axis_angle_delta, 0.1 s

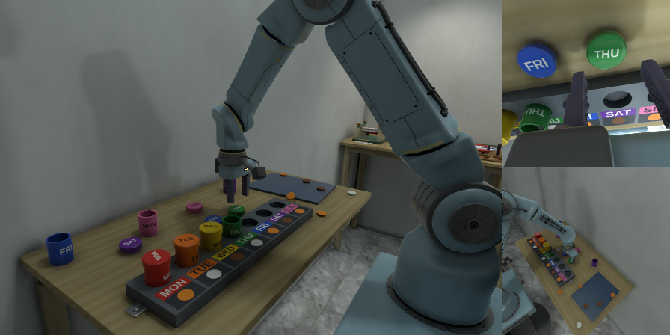R 511 22 56, 0 0 -100, 0 -100 0, 51. Base. Camera 73 586 343, 54 -79 -28, -82 -57 3

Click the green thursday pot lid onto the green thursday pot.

position: 0.2 0.0 -1.0; rotation: -0.69 -0.51 -0.51 0.1
base: 0.0 0.0 0.0
